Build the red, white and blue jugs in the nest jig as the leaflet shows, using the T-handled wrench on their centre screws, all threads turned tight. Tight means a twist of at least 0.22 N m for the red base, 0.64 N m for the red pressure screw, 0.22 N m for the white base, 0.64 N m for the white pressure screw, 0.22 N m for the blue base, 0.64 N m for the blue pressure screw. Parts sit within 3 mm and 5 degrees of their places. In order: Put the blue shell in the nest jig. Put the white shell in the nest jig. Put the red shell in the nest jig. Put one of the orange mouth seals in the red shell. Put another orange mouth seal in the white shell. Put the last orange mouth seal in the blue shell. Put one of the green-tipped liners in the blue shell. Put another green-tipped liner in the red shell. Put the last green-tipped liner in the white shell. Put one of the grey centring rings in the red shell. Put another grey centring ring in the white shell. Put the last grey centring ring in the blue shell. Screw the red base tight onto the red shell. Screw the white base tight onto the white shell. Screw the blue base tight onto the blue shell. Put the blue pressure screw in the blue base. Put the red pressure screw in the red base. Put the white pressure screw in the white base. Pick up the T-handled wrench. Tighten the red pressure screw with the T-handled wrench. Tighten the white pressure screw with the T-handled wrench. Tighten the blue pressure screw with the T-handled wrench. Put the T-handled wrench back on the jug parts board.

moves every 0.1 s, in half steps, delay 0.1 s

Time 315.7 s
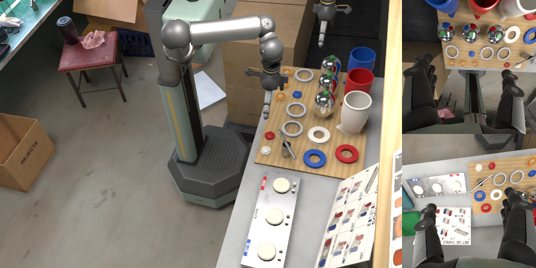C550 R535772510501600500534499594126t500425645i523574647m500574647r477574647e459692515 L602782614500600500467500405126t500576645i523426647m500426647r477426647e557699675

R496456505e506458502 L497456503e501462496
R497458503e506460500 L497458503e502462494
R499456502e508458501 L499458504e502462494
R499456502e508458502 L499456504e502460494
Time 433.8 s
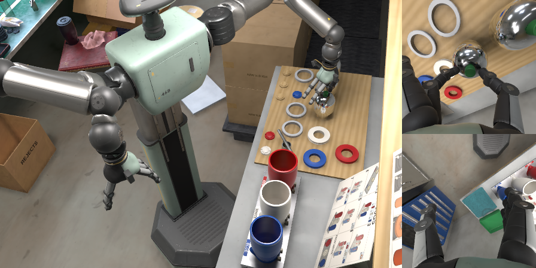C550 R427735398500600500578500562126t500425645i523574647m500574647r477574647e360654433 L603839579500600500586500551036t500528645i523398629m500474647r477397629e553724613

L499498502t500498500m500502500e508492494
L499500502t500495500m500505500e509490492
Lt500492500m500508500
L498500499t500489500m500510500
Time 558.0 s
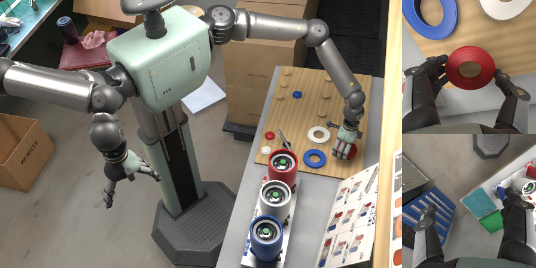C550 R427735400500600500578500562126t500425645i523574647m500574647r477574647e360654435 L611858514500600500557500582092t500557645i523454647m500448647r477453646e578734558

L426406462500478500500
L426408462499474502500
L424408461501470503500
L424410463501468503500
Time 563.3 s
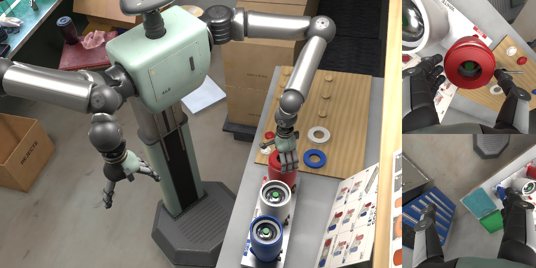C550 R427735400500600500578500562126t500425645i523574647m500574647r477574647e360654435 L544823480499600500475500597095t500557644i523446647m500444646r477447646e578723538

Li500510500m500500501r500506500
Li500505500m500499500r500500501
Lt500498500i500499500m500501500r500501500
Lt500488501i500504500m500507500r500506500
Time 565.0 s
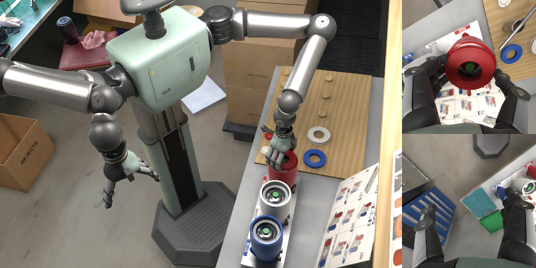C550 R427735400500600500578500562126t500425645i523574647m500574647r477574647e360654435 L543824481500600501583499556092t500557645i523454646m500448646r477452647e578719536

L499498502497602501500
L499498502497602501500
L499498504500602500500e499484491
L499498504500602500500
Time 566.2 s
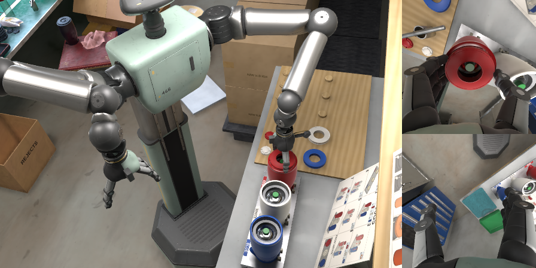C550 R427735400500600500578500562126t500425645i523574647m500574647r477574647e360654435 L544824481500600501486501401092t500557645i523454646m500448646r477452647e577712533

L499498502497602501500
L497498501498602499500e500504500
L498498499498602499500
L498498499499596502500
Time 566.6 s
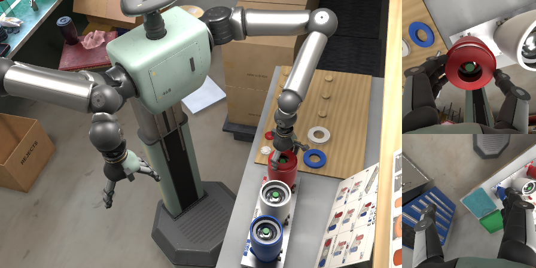C550 R427735400500600500578500562126t500425645i523574647m500574647r477574647e360655435 L544824481501600500421501438092t500557645i523454646m500448646r477452647e577713533

L498498499499584502500
L497498501499562502500
L497498501497538501500
L497498501497518501500
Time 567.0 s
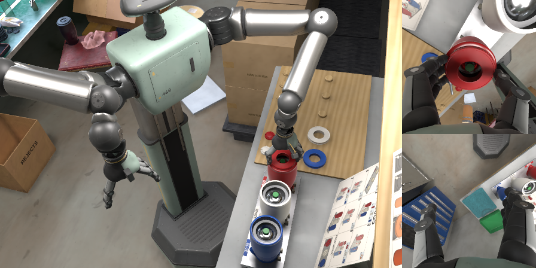C550 R427735400500600500578500562126t500425645i523574647m500574647r477574647e360655435 L544824480501600500402501481092t500557645i523454646m500448646r477452646e577711532

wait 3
L497498503t500485501i500507500m500508500r500508500
Lt500501500i500500501m500501500r500501500
Li500499500m500499500r500499500
L499498502
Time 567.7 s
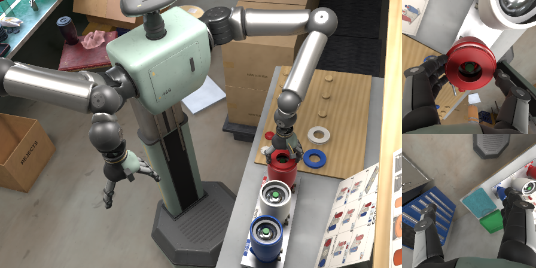C550 R427735400500600500578500562126t500425645i523574647m500574647r477574647e360655435 L544824480500600500401500483094t500558645i523453647m500447646r477451646e577711533

Lt500501500i500499500m500499500r500499500
L499498502i500499500m500499500
L497490501t500504500i500495500m500495500r500495500
L497482501t500505500i500487500m500492500r500489500
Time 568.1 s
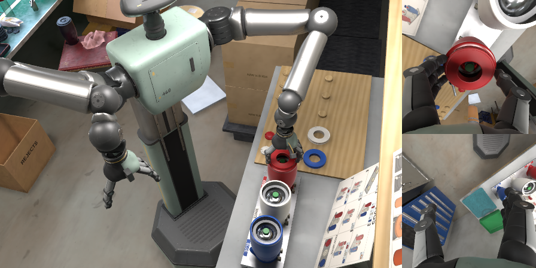C550 R427735400500600500578500562126t500425645i523574647m500574647r477574647e360655435 L544824481500600500401500483097t500560645i523451647m500445646r477449646e577711533

L497480503t500506500i500487500m500491500r500486500
L497482503t500503500m500495500r500492500
Lt500501500m500499500r500498500
L499496502t500499500m500501500
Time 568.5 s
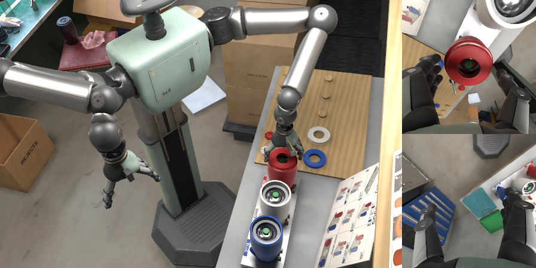C550 R427735400500600500578500562126t500425645i523574647m500574647r477574647e360655435 L544820481500600499401500483110t500565645i523439647m500437647r477437647e577709534

hold
Lm500501500
L499500502500498500500t500497500i500501500m500502500r500501500
L499500502500484500500t500494500i500505500m500505500r500505500
L499498502500462500500t500491501i500508500m500508500r500508500
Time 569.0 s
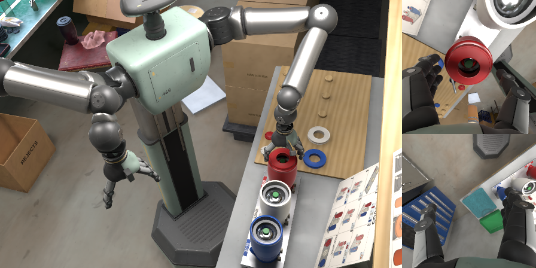C550 R427735400500600500578500562126t500425645i523574647m500574647r477574647e360655435 L544820480500600500402500481106t500563644i523439647m500439647r477438647e577709534

L499498502500434500500t500489500i500511500m500510500r500510500
L499500502500412500500i500511500m500511500r500511500
L499500502500402500500t500494500i500511500m500511500r500512500e500512500
L499500504502398501500t500495500i500511500m500512500r500512500
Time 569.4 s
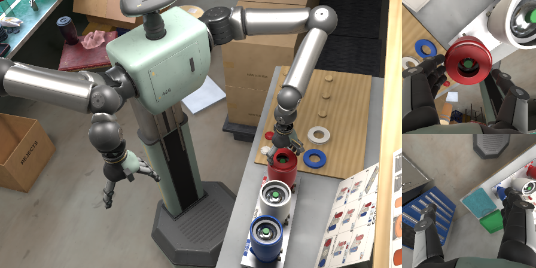C550 R427735400500600500578500562126t500425645i523574647m500574647r477574647e360655435 L544820481500600500425500433085t500553645i523451647m500450646r477450647e577712535

L499498502500398500500t500494500i500512500m500512500r500512500
L499498502500398500500t500492500i500505500m500505500r500505500e500508500
L497498501500398500500t500491500i500505500m500505500r500505500
L497500501500398500500t500491500
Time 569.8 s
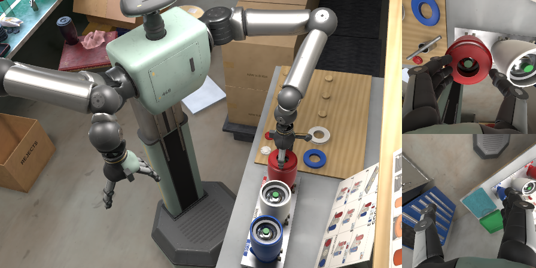C550 R427735400500600500578500562126t500425645i523574647m500574647r477574647e360654435 L544820481500600500493500400068t500547645i523461647m500461647r477461647e578714536

L499500502500398500500t500499500
L501498503500398500500t500492499i500507499m500507499r500506499
Re505500497 L499498502500398500500t500498500i500501500m500501500r500501500e500508500
L499500504502396501500t500496500i500501500m500501500r500501500
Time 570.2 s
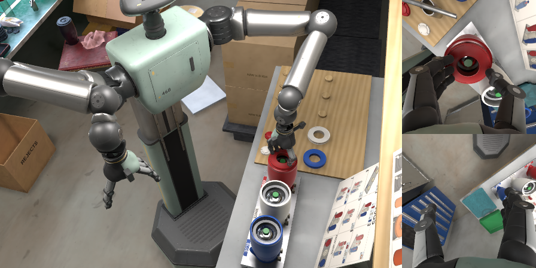C550 R427735400500600500578500562126t500425645i523574647m500574647r477574647e360654435 L544820481500600500564500423056t500540645i523466646m500466646r477466646e578717537

L499498502502398501500i500498500m500498500r500498500
L499498502500396500500m500498500
L497500501500396500500e500510500
L497500501500398500500i500499500
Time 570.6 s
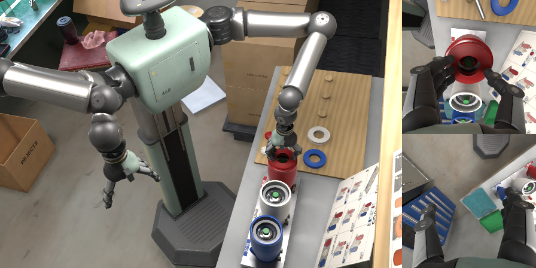C550 R427735400500600500578500562126t500425645i523574647m500574647r477574647e360654435 L544820481500600500600500490056t500538645i523465646m500465646r477465646e578720538

L499498502500398500500
L499498502500396500500e500506500
L499500502500398500500
L499498502500398500500e499490491
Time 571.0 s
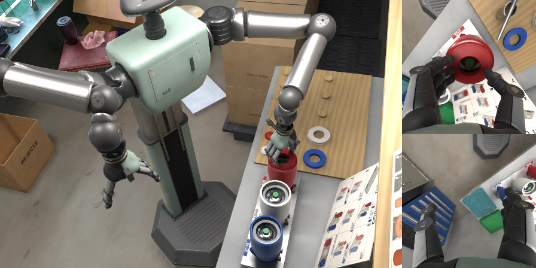C550 R427735400500600500578500562126t500425645i523574647m500574647r477574647e360655435 L544821480500600500578500562056t500538645i523464646m500464646r477464646e578721539

L499498502500396500500
L499498502500398500500e499498496
L499500504500398500500
L497498501500400500500
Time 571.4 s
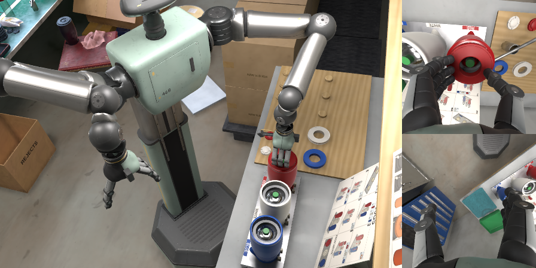C550 R427735400500600500578500562126t500425645i523574647m500574647r477574647e360655435 L544821481500600500513500599056t500538645i523464646m500464646r477464646e578721538

L499498502500404500500
L499498502500414500500
L499500502500438500500
L499500502500462500500
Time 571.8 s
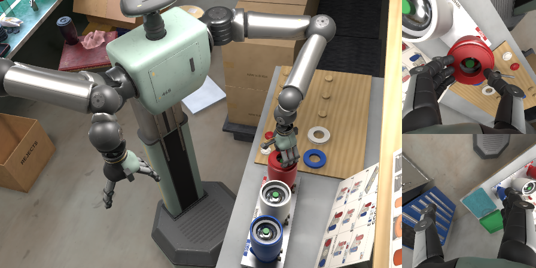C550 R427735400500600500578500562126t500425645i523574647m500574647r477574647e360655435 L544820480500600500448500585056t500538645i523464646m500464646r477464646e578723539

L499498502500482500500e499496496
hold
hold
hold
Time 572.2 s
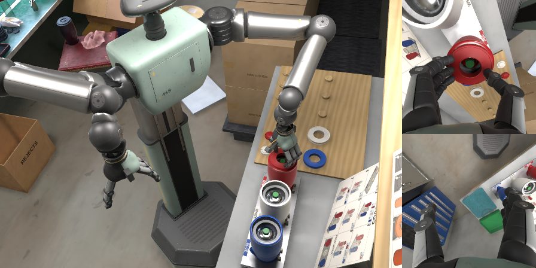C550 R427735400500600500578500562126t500425645i523574647m500574647r477574647e360655435 L544820480500600500438500579056t500538645i523464646m500464646r477464646e578723539

L499502504
L499508504
L499512502
L499512502
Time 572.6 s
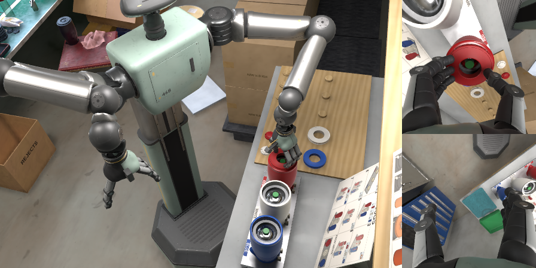C550 R427735400500600500578500562126t500425645i523574647m500574647r477574647e360655435 L544821481500600500438500579056t500538645i523465646m500465646r477465646e578723539

L497516501500510500500r500499501
L497518501500526500500i500499501m500499501
L499518502499548502500
L499520502501572503500
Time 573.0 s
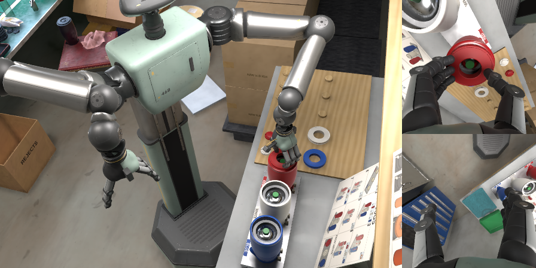C550 R426735400500600500578500562126t500425645i523574647m500574647r477574647e360655435 L544821480500600499454501589056t500538644i523465646m500465646r477465646e578723539

L499520504502588501500t500499501i500498501r500498501
L499518504500594500500m500498501
L501520504502594501500t500498501i500497501m500497501r500497501
L501518504502592501500i500496501r500496501
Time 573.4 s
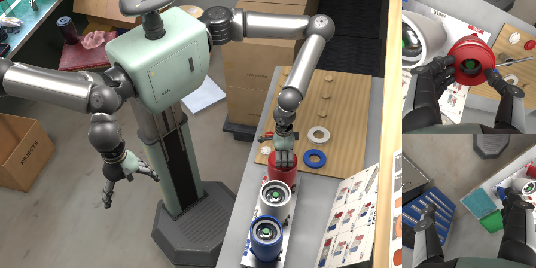C550 R426735400500600500578500562126t500425645i523574647m500574647r477574647e360655435 L543821480500600500519500598056t500539645i523466646m500466646r477466646e578723538

L503520503500594500500
L503520503500592500500m500496501
L503520503500592500500t500498500i500496501r500496501
L504518501500594500500i500496501r500496501
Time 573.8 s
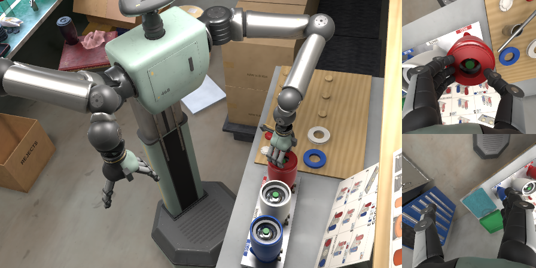C550 R426735400500600500578500562126t500425645i523574647m500574647r477574647e360655435 L543822481500600500577500564055t500538645i523465646m500465646r477465646e578722538

L502518501500594500500i500496501r500496501
L502520501500592500500t500499501m500497501
L500520500500594500500
L500518500498594499500m500498501
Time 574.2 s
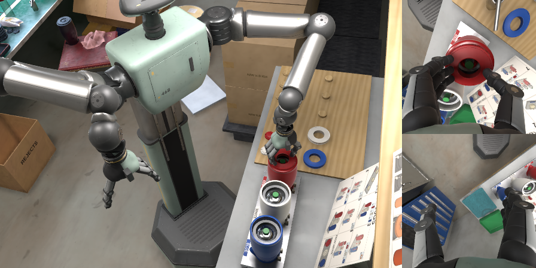C550 R426735400500600500578500562126t500425645i523574647m500574647r477574647e360655435 L544822481499600500600501499056t500536645i523463647m500463647r477463647e578720538

L500518500498592499500i500498501m500499501
L500518500498594499500t500501501
L498518499498594499500t500502501i500499501m500500501
L498518499498594499500t500503501i500500501m500501501r500500501
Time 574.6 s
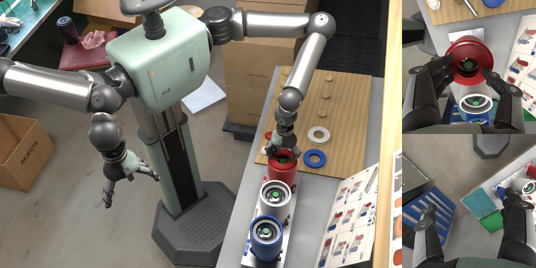C550 R426735400500600500578500562126t500425645i523574647m500574647r477574647e360655435 L544822481500600500577501436055t500535645i523462647m500462647r477462647e578719537

L496518499498592499500t500504501
L496518501498592499500i500501501m500502500r500501500
L496520501498594499500t500505501m500503500
L497520501498594499500i500502501r500502500
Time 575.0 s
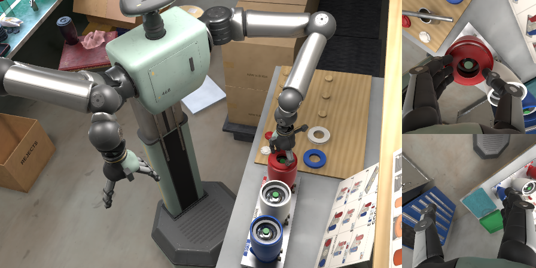C550 R426735400500600500578500562126t500425645i523574647m500574647r477574647e360655435 L544822481500600501518501402056t500535645i523462647m500462647r477462647e578718536

L497518501497592501500t500506500i500502500m500503500r500502500
L497518501497594501500i500503500m500504500
L497520501497594501500t500507501r500503500
L498520499497594501500i500503500m500504500
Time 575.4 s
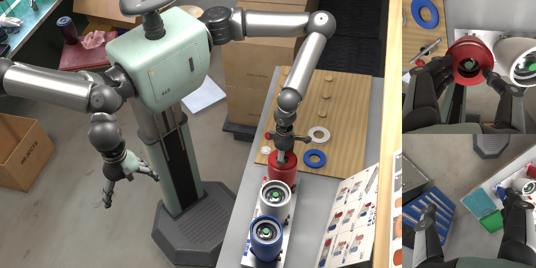C550 R426735400500600500578500562126t500425645i523574647m500574647r477574647e360655435 L544822481501600501452501413056t500536645i523463647m500463647r477463647e578717535

L498518499497592501500
L498518499499594502500t500507501m500504500
L497518501499594502500r500502500
L496520505499588502500i500502500
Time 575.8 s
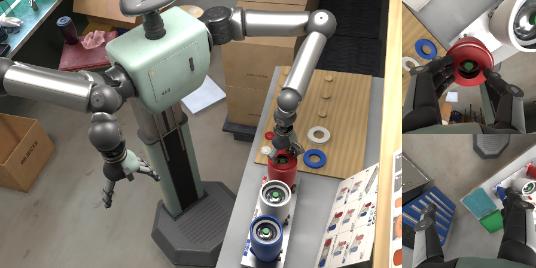C550 R426735400500600500578500562126t500425645i523574647m500574647r477574647e360655435 L544822480501600500407501462055t500538645i523464646m500466646r477466646e578715535

L496520507499566502500r500499500
L501498503500470500500
L501498503t500502501i500503501m500499501r500497501
Lt500499500i500501501
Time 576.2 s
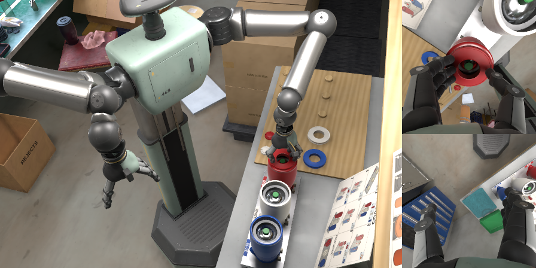C550 R427735400500600500578500562126t500425645i523574647m500574647r477574647e360655435 L544822480501600500407501464058t500543646i523465647m500466647r477465646e578716535

Lt500496499i500499500m500498500
Lt500495499m500498500
L497494501t500502500i500492500m500492500r500494500
L499482502t500507500i500490500m500490500r500489500
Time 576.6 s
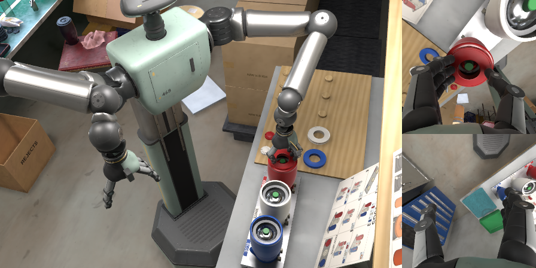C550 R426735400500600500578500562126t500425645i523574647m500574647r477574647e360655435 L544822480501600500407501464058t500540645i523463647m500464647r477463647e578715535

L505474510499496502500t500510500i500488500m500488500r500488500
L516474522499492502500t500512500i500489500m500488500r500488500
L530478543500480500500t500512500i500488500m500488500r500489500
L549482570500462500500t500513500i500488500m500488500r500489500e506492588
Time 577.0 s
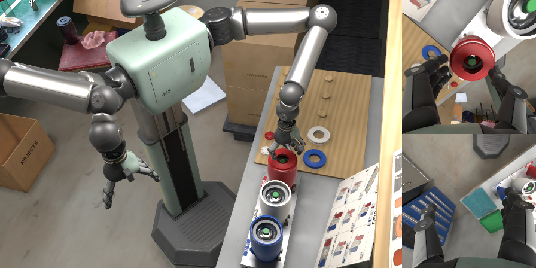C550 R427735399500600500578500562126t500425645i523574647m500574647r477574647e360655435 L548816484500600500410500457085t500551645i523449647m500449647r477449647e579713543

L564486590500442500500t500513500i500488500m500489500r500489500e502496614
L571492600500424500500t500511499i500490499m500491499r500490499
L569504600500414500500i500494499
L568518595502408501500
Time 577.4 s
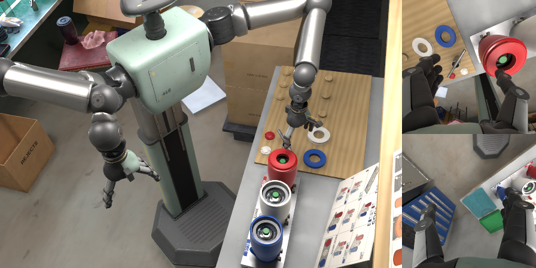C550 R427735400500600500578500562126t500425645i523574647m500574647r477574647e360655435 L563815505500600499444499417108t500564645i523437647m500438647r477437647e578714570

L563534587502410501500t500502500i500499500r500499500
L559556584500412500500m500499500
L555574578501418498500
L550590575501424498500
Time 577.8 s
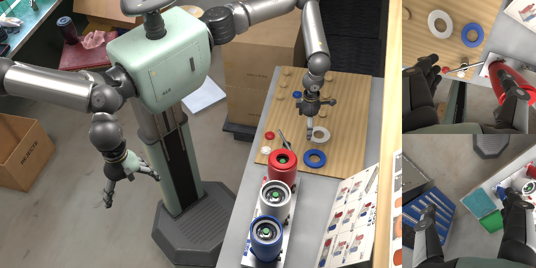C550 R427735400500600500578500562126t500425645i523574647m500574647r477574647e360655435 L576827523499600500508500400112t500565645i523436647m500436646r477436647e572720588

L545594569500434500500
L545594569500438500500
L545588565501446498500
L540580559501458498500
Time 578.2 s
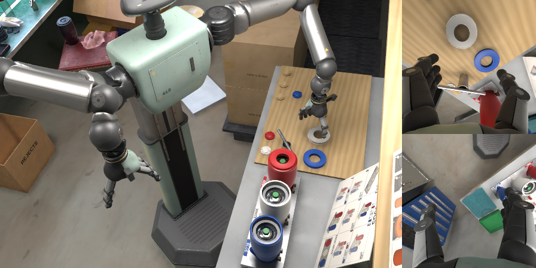C550 R427735400500600500578500562126t500425645i523574647m500574647r477574647e360655435 L587847538499600501552501415112t500566645i523436647m500436646r477436647e571725590

L535566549498468499500
L527554540499478497500
L518538529501488498500
L510524516500494500500
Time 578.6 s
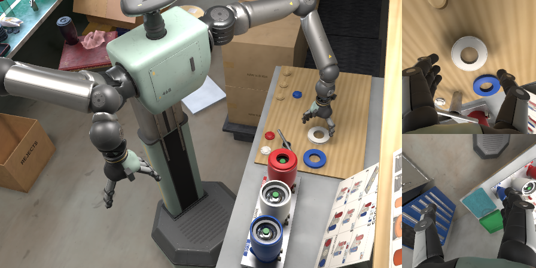C550 R427735400500600500578500562126t500425645i523574647m500574647r477574647e360655435 L593860547500600500566501425112t500566645i523436647m500436646r477436647e572728587

L504512508
L499504504
hold
hold
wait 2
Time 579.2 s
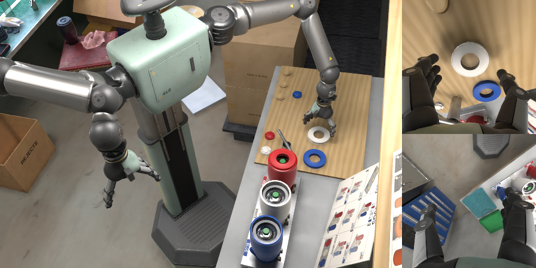C550 R427735400500600500578500562126t500425645i523574647m500574647r477574647e360655435 L594862548500600500567500426112t500566645i523436647m500436646r477436647e572729587

L496498499
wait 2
L498498499
hold
L498500499
L498508499500498500500
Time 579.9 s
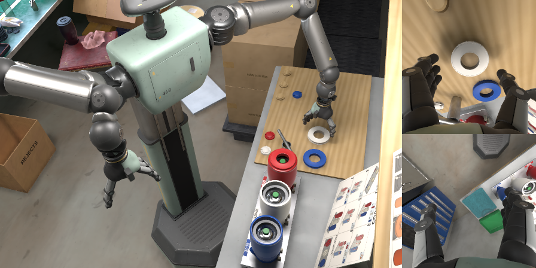C550 R427735400500600500578500562126t500425645i523574647m500574647r477574647e360655435 L594862547500600500567500426112t500566645i523436647m500436646r477436647e572729586

L498518499
L498530499e502524486
L497540501e501530484
L497538501
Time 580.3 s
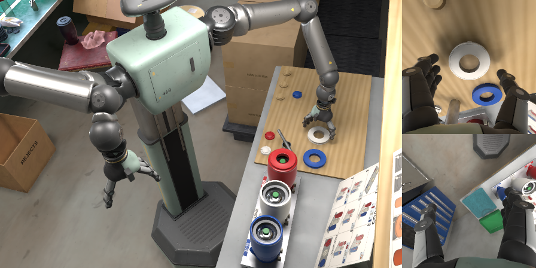C550 R427735400500600500578500562126t500425645i523574647m500574647r477574647e360655435 L594868547499600500568501426112t500566645i523436647m500436646r477436647e572734583

L500528500
L499518502
L497510503
L498504499
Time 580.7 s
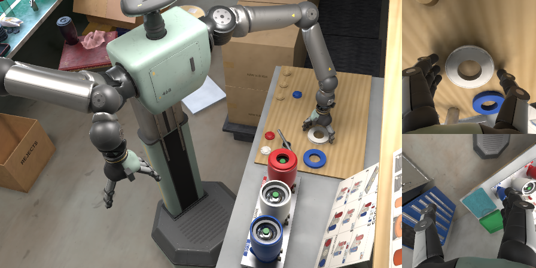C550 R427735400500600500578500562126t500425645i523574647m500574647r477574647e360655435 L594873547499600500568501426112t500566645i523436647m500436646r477436647e573737580

hold
hold
L497498501
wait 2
L497500501t500496500i500503500m500504500r500504500
Lt500492500i500507500m500508500r500507500
Lt500489500i500510500m500511500r500510500
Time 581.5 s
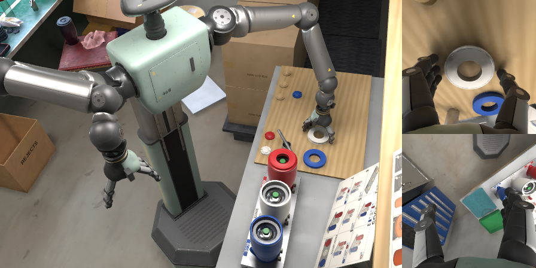C550 R427735400500600500578500562126t500425645i523574647m500574647r477574647e360655435 L594874547499600500568501426108t500564645i523437647m500438646r477438647e573737580

Lt500490500i500511500m500511500r500511500
Lt500493500i500511500m500511500r500511500
Lt500505500i500500501m500502500r500501500
Lt500496502i500502501m500506501r500502501
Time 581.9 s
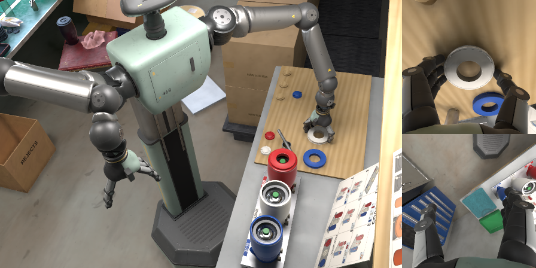C550 R427735400500600500578500562126t500425645i523574647m500574647r477574647e360655435 L594874547499600500568501426093t500557645i523450647m500446646r477450646e573737580

Lt500484502i500506501m500510501r500506501
Lt500474501i500512500m500512501r500511501
Lt500477500m500513501r500509500
Lt500474498i500513499m500519500r500514499
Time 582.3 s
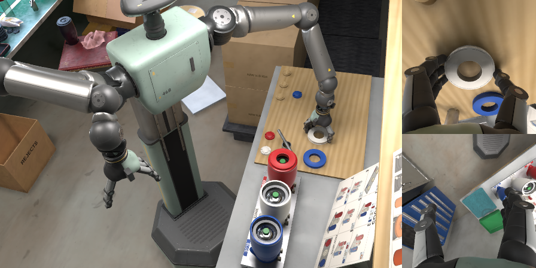C550 R427735400500600500578500562126t500425645i523574647m500574647r477574647e360655435 L594874547500600500568500426091t500556646i523452647m500447647r477452647e573737580

Lt500474498
L497500503
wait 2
L497488501
L494476498501498498500
L490458484499494497500
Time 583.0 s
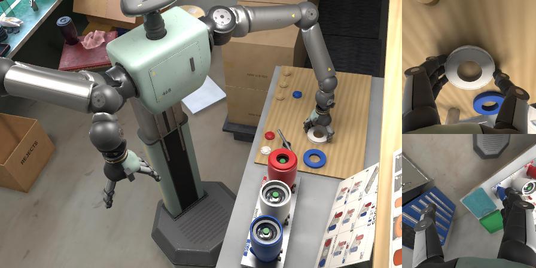C550 R427735400500600500578500562126t500425645i523574647m500574647r477574647e360655435 L594872547500600500568500427091t500556645i523452647m500447646r477452647e573736582

L481440469500488500500
L470420450500480500500
L463406440500472500500
L460400435500466500500
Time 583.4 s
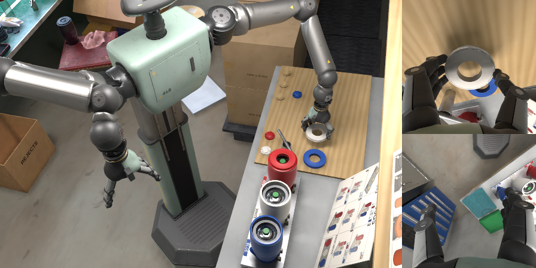C550 R427735400500600500578500562126t500425645i523574647m500574647r477574647e360655435 L588856538500600500578500437091t500556645i523452647m500447646r477452647e572729587

L459400432500460500500
L457402432501454503500
L457402432501450503500
L455406429502446501500
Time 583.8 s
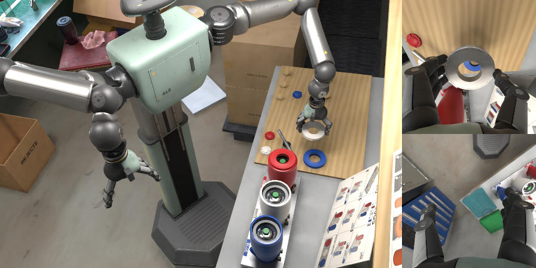C550 R427735400500600500578500562126t500425645i523574647m500574647r477574647e360655435 L579834523500600500594500466091t500556645i523452647m500447646r477452647e572726586

L455408425500440500500e521482448
L450416419499432502500e524478436
L446426412501424503500
Re502500501 L442444404502418501500e525480395
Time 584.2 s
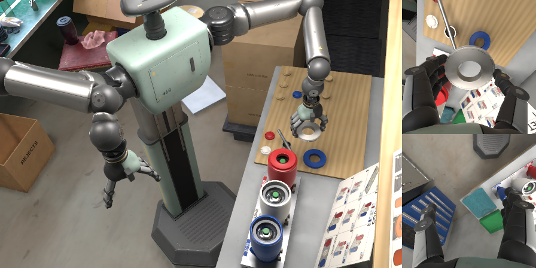C550 R427735400500600500578500562126t500425645i523574647m500574647r477574647e360655435 L569817505500600500599500516091t500556645i523452647m500447646r477452647e577722574

L439458396502414501500e522460377
L437472396499412502500e510444369
Re503500497 L437482396500412500500e499450365
L434490397500414500500e486468365
